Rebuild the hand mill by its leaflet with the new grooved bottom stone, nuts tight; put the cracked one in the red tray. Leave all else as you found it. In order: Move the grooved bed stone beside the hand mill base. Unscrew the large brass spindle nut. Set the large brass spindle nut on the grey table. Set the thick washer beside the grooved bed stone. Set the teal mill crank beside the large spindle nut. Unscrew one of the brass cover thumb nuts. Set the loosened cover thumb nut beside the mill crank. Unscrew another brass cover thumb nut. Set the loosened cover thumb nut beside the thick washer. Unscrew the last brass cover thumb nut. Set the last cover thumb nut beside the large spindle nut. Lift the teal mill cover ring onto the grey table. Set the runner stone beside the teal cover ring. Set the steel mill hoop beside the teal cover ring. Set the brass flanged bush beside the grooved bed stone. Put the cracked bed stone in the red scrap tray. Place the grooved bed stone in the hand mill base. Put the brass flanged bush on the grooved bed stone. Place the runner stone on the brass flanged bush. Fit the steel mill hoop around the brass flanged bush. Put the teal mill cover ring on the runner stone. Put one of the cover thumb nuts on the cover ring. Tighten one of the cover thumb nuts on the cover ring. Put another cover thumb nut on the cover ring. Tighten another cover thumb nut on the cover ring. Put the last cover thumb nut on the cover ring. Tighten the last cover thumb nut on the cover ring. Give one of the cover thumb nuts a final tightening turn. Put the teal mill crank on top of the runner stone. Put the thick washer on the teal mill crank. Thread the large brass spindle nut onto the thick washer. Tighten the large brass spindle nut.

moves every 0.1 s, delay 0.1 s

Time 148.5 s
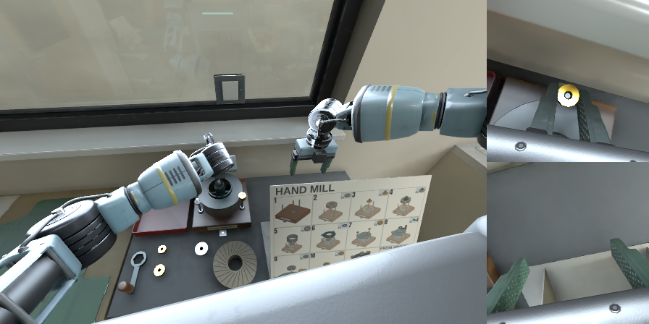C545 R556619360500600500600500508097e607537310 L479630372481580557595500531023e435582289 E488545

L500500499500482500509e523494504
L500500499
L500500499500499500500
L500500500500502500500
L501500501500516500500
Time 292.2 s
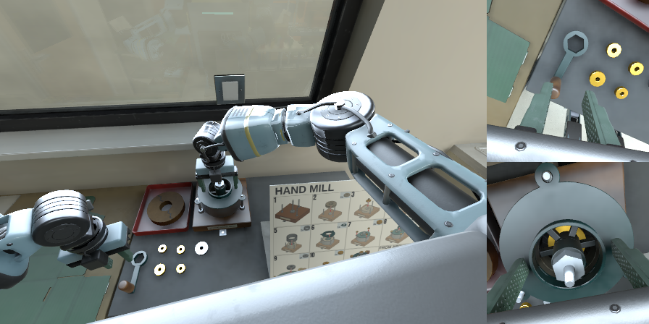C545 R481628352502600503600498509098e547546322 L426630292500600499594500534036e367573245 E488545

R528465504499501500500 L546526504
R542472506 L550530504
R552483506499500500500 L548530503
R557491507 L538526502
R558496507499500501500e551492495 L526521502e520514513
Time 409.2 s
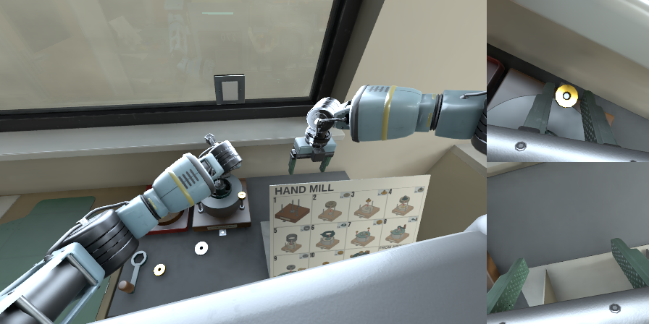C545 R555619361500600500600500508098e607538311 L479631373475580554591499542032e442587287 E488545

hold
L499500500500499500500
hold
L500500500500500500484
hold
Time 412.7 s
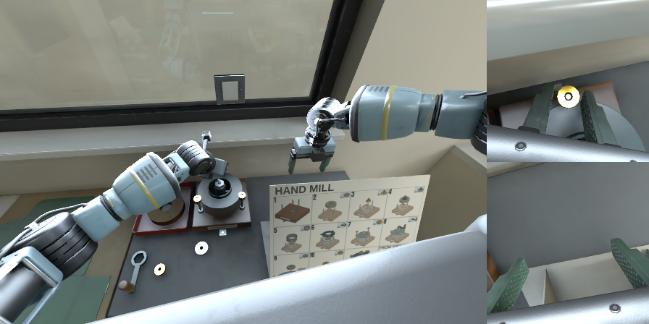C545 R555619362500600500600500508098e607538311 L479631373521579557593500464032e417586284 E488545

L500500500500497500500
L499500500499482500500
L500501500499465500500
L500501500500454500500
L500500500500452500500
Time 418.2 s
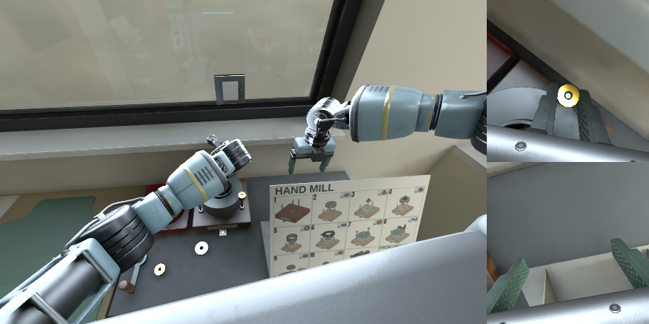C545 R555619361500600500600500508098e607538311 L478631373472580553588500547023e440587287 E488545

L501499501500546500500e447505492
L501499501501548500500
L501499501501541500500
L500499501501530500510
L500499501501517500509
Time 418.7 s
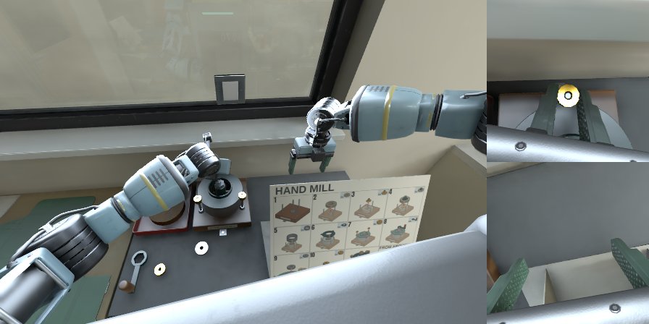C545 R555619361500600500600500508098e607538311 L479631373516580558596500473026e419587284 E488545

hold
hold
L500500500500497500500
L500501500499482500500e511501502
L500501500499465500500
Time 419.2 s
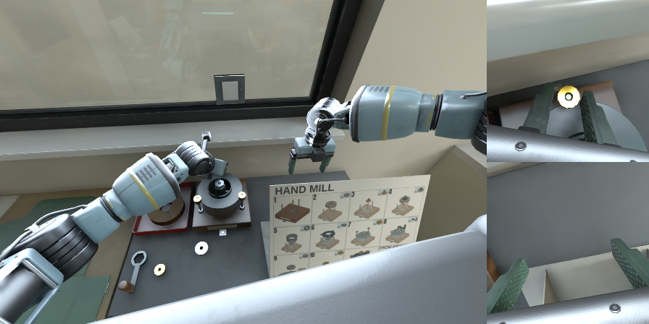C545 R555619361500600500600500508098e607538311 L479631373519580557595500468032e419587284 E488545

L500500500500454500500
L499500499500451500500
L499499499501458500500
L500499498501469501484
L500500498500483501500
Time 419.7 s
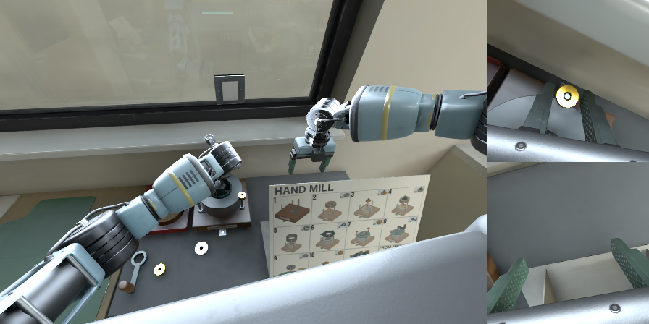C545 R555619361500600500600500508098e607538311 L478631373475580555591499542030e442587287 E488545

hold
L500500499500499500500
L500500500500503500500
L500500501500518500490e474503498
L501500501500535500500
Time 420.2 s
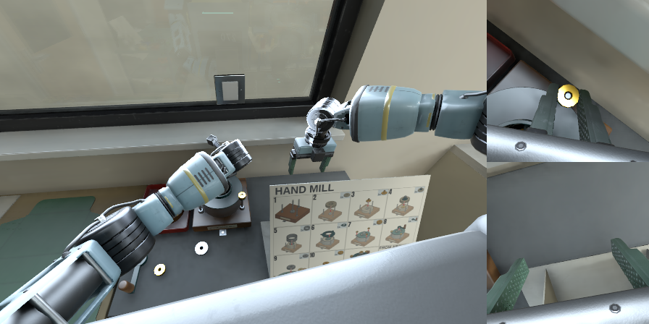C545 R555619361500600500600500508098e607538311 L478631373471579554588500547023e439587287 E488545

L501500501500546500500
L501500501500549500500
L501500500500541500500e462493495
L500500500500530500500
L500499500500517500500
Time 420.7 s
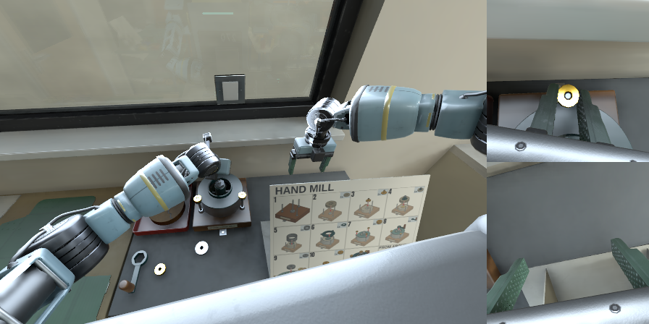C545 R555619362500600500600500508098e607538311 L479631373516580558596500473023e418587284 E488545

hold
hold
hold
hold
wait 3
L499499500500501500511
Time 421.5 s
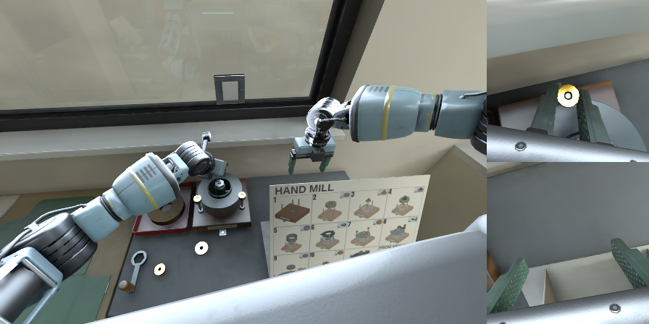C545 R555619361500600500600500508098e607538311 L479631373522580556593500464023e417586284 E488545

hold
L500500500
hold
L500500500500490500500
L499501500500473500500
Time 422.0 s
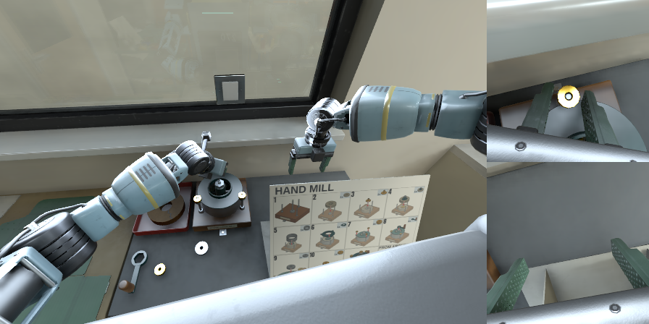C545 R555619361500600500600500508098e607538311 L479631373521580556594500465034e418586284 E488545

L500501499500460500500
L500500500500452500500
L499499500500453500500
L500499498500470501500
hold
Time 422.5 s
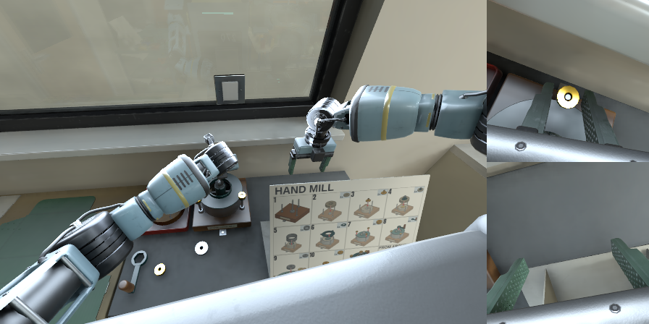C545 R555619361500600500600500508098e607538311 L478631373479580556593499537034e439588287 E488545

hold
hold
hold
hold
L501501501
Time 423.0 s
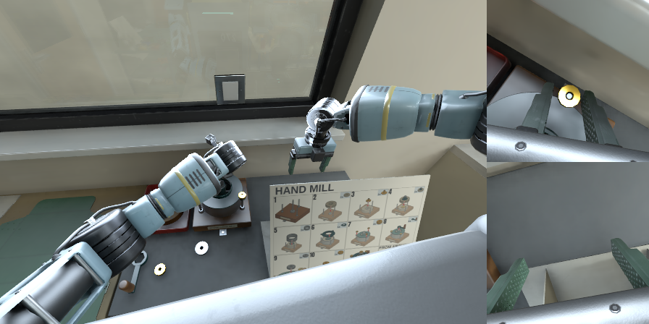C545 R555619361500600500600500508098e607538311 L478631373476580555592500540034e439588287 E488545

L501501501
Le499497502
hold
L500500500
L500500500500500500480
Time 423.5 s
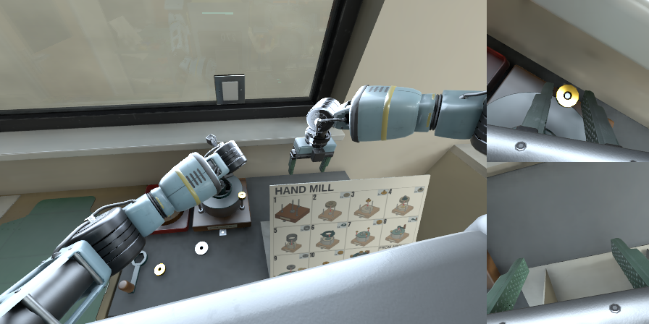C545 R555619361500600500600500508098e607538311 L479631373476580555592500540034e439587287 E488545

hold
hold
hold
hold
L501500500500504500500
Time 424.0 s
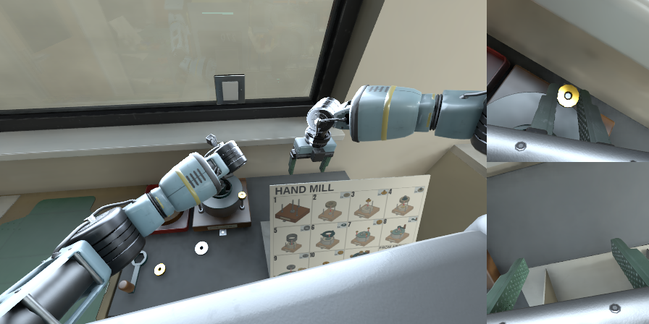C545 R555619361500600500600500508098e607538311 L479631373475580555592500540023e439587287 E488545

L501500500500511500500
L501500500500517500500
L501500500500519500500
L501500500500514500500
hold
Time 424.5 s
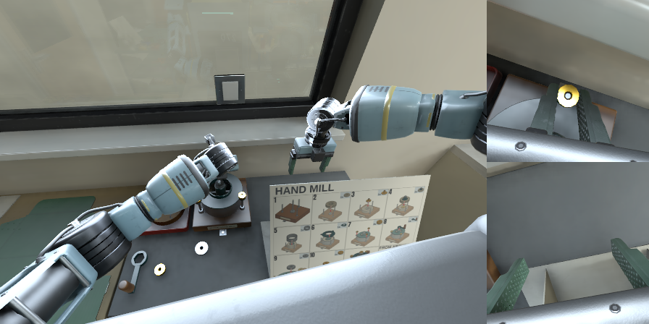C545 R555619361500600500600500508098e607538311 L479631373489580559598500517023e431588286 E488545

hold
L501500500500503500500
L501500500500510500500
L501500500500516500500
L501500500500513500500
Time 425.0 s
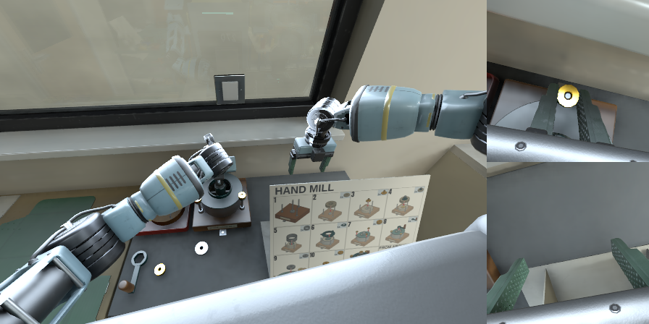C545 R555619361500600500600500508098e607538311 L479631373496580560600500505023e427589285 E488545

hold
hold
L501500500500502500515
hold
hold
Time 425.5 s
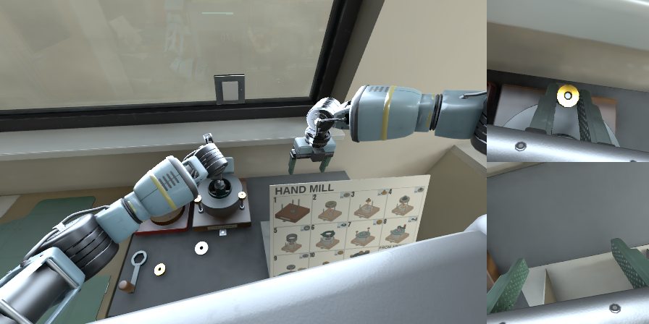C545 R555619361500600500600500508098e607538311 L479631373500580560600500501038e426589285 E488545

hold
hold
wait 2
L499500500
L498500500
hold
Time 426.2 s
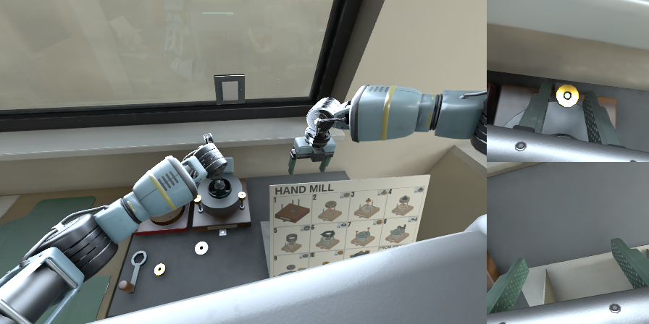C545 R555619361500600500600500508098e607538311 L479631373500580560600500500038e426589285 E488545

hold
hold
L500490500
L502480498499501500500e496490505
L510477487492505500500e498485508
L519482473484509501500
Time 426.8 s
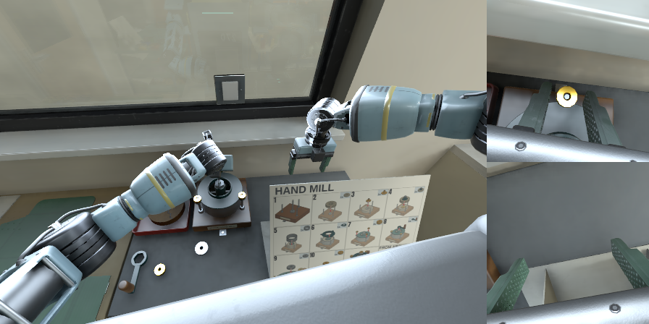C545 R555619361500600500600500508098e607538311 L479626372501581559600500498038e425585286 E488545

L527489463478513502500
L531496458474515503500
L531501455473516505500
L530504455473515506500
L523508464479512506500
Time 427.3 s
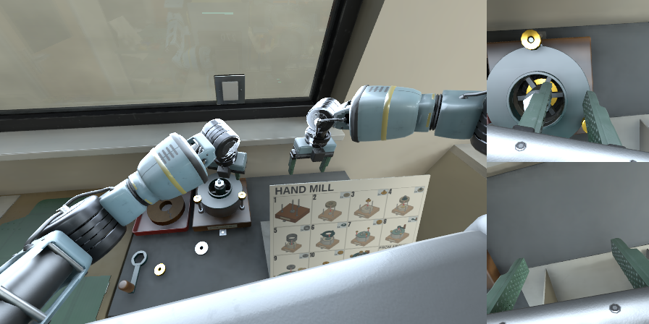C545 R555619361500600500600500508098e607538311 L494622351505598519596500473038e436580291 E488545

L516510475485509505500
L508508487492505503500
hold
hold
hold
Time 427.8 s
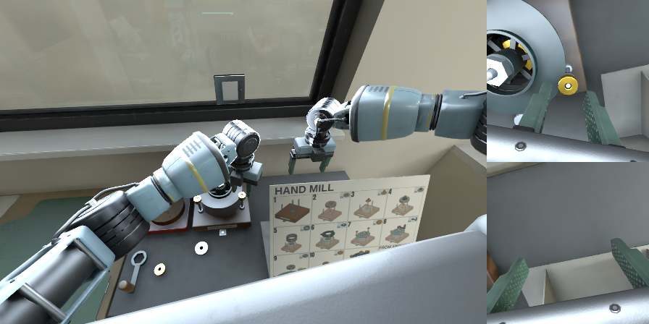C545 R555619361500600500600500508098e607538311 L499626342500600501593500463038e443579291 E488545

L500508501
L500516502499500500500
L500517501
L501512500
L501507500
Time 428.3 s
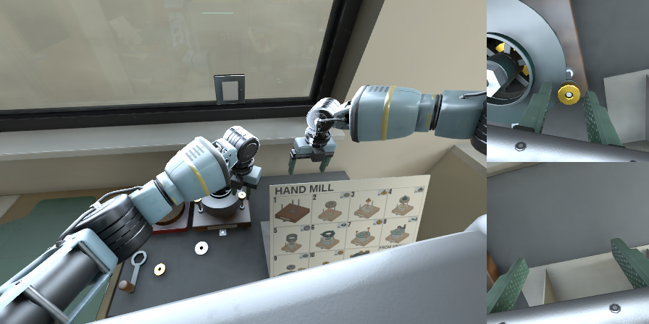C545 R555619361500600500600500508098e607538311 L499632343500600499593500463038e444581290 E488545

hold
L500500500
hold
L500500500500500500475
L500500500
hold
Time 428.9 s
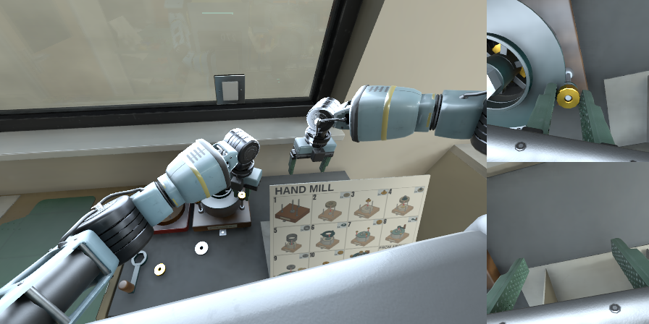C545 R555619361500600500600500508098e607538311 L500632343500600500593500463023e444581290 E488545

hold
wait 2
L499500500500505500500
L499500500500510500500
L499500500500516500500e496495503
L499500500500521500500
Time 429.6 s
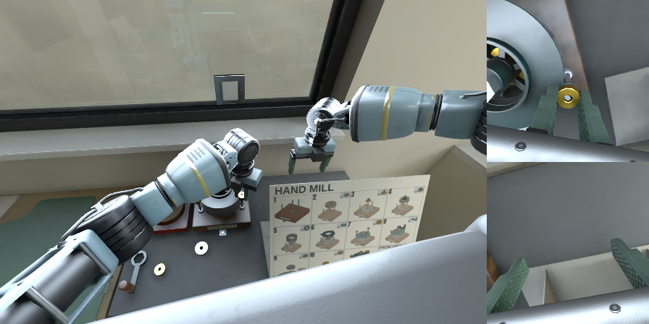C545 R555619361500600500600500508098e607538311 L500632343500600500589500454023e444580290 E488545

L499500500501523500500
L499500500501524500500
L499500500500524500500
L499500500500522500500
L499500500500514500500
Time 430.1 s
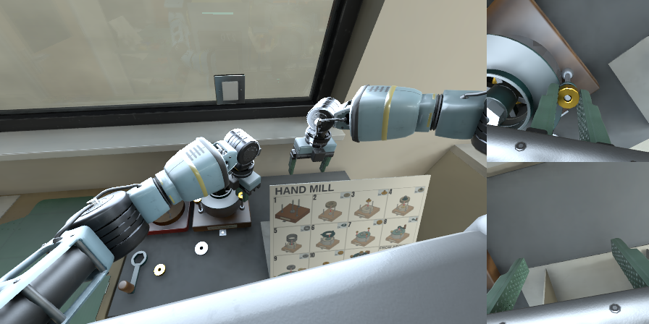C545 R555619361500600500600500508098e607538311 L500632342500600500562500421023e442578291 E488545

hold
hold
L500500500500508500500
L500500500500515500500
L499500500500518500500
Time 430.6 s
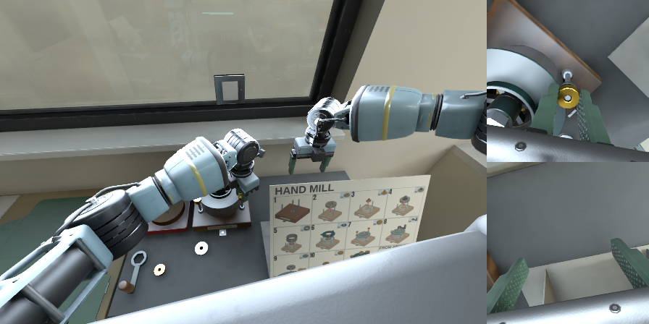C545 R555619361500600500600500508098e607538311 L500632342500600500549500413023e442578291 E488545

L499500500500517500500
L500500500500512500500
hold
hold
L500500500500502500515
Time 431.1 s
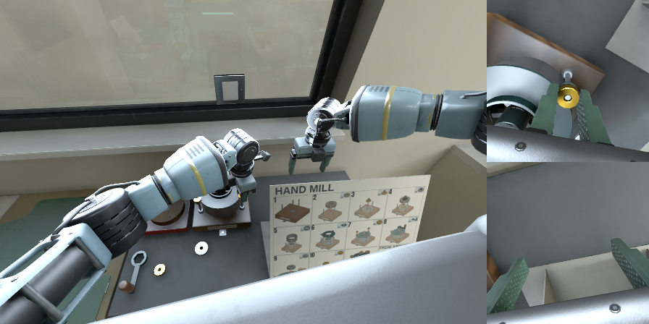C545 R555619361500600500600500508098e607538311 L500632342500600500533500406023e442577292 E488545

hold
hold
hold
hold
hold
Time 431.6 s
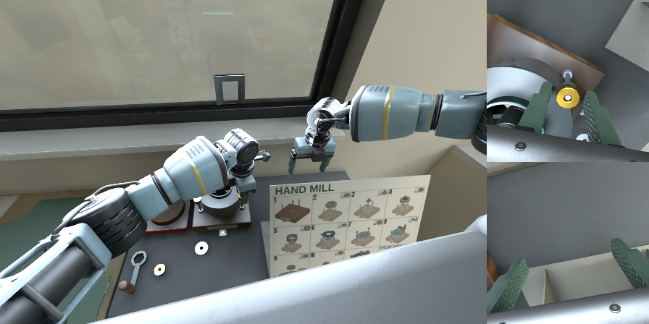C545 R555619361500600500600500508098e607538311 L500632342500600500531500405038e442577292 E488545

L499490500
L496481498500502500500
L484483490500510500500
L470493480500520500500e459501496
L457502473500528500500e446505491
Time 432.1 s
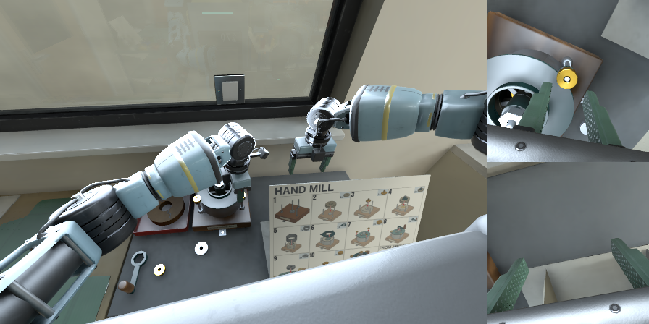C545 R555619361500600500600500508098e607538311 L493627338500600500517500401038e432577292 E488545

L451506469500533500497e441506485
L448512467499534500500e440507480
L448513467499534500500
L448515467499535501500
L449515467500534501500
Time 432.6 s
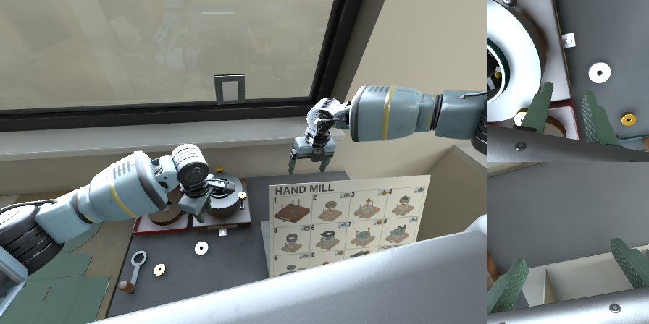C545 R555619361500600500600500508098e607538311 L466632321500600501456501410035e401579281 E488545

L449517467499534500500
L449517467499534500497
L449518467500534500500
L451518468500533500500
L450520468500533500500
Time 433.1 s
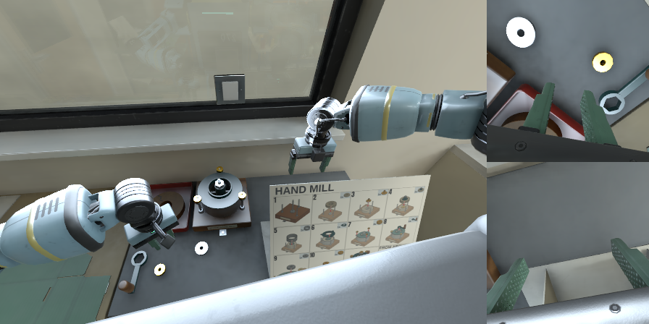C545 R555619361500600500600500508098e607538311 L439641303500600500411500454032e377576260 E488545

L453520471500531500500
L462520476500525501500
L475516484500517501500
L487510492499510500500
hold
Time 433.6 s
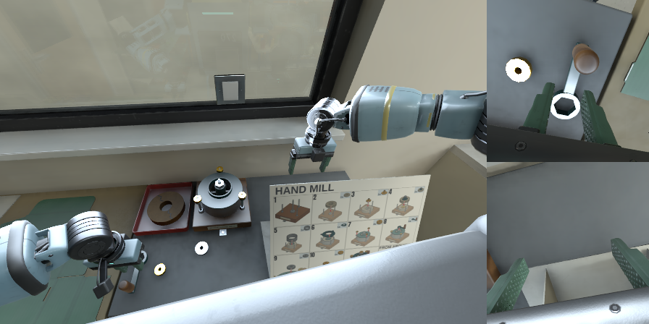C545 R555619361500600500600500508098e607538311 L422650293500600500400500492032e367572244 E488545

L500500500500500500500
hold
L500501500
L500510500
L500518500500499500500
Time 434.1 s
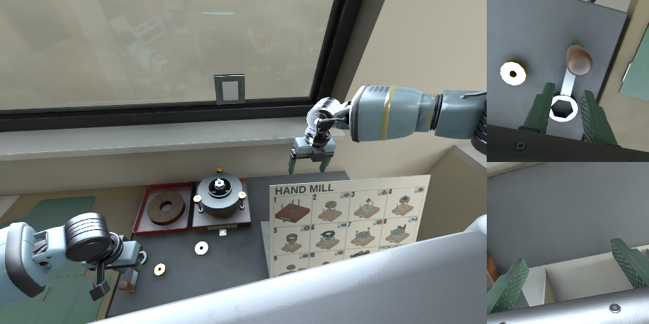C545 R555619361500600500600500508098e607538311 L422651293500600500400500492032e367573244 E488545

L500519500
L500514500
L500508500e502500503
hold
hold
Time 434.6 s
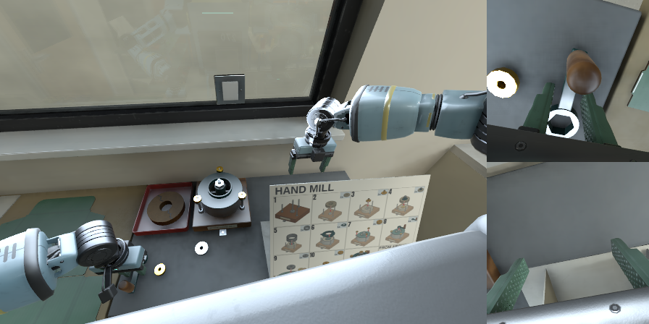C545 R555619362500600500600500508098e607538311 L422658293500600500400500491032e368575245 E488545

hold
L500500500500500500476
hold
hold
hold
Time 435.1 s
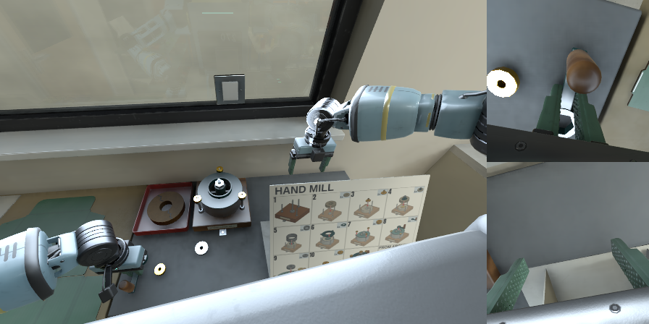C545 R555619361500600500600500508098e607538311 L422658293500600500400500491015e368575245 E488545

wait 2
L503490503500497500500
L509479508500494500500
L521469518500487500500
L532466527499480500500
L539466534499475500500
